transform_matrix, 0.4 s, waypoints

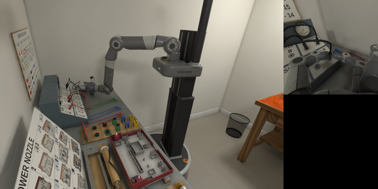R 766 -281 74, 92 -40 -6, -40 -87 -28, 12, tips 0 -19 158, 30 120 160, 0 16 160, -30 115 165. Base. Camera 566 1035 609, -26 -87 -43, -96 26 6
matrix: -0.060 -0.395 0.917 0.766 -0.283 -0.874 -0.396 -0.281 0.957 -0.283 -0.059 0.074; gripper: 0.012; thumb: 0.000 -0.019 0.158; index: 0.030 0.120 0.160; middle: 0.000 0.016 0.160; ring: -0.030 0.115 0.165
base: 0.000 0.000 0.000

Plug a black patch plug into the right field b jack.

matrix: 0.216 -0.410 0.886 0.766 -0.384 -0.870 -0.309 -0.282 0.898 -0.273 -0.345 0.076; gripper: 0.015; thumb: 0.000 -0.021 0.158; index: 0.030 0.124 0.157; middle: 0.000 0.018 0.160; ring: -0.030 0.134 0.148
